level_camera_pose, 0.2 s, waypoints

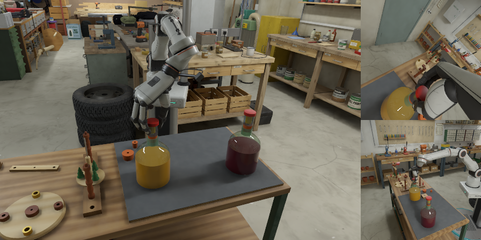R -87 431 784, -3 100 7, -82 1 -57, 29, tips 21 39 176, 34 90 179, 9 90 178, -14 61 79, -31 60 72. Base. Camera 690, 2 46 89, 100 -3 0
R478608446497600507418501443029t500500500i500500500m500500500r500500500l500500500 B500500500

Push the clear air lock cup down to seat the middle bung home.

R479607446496600504418499443015t504540485i496476491m500481491l501499500
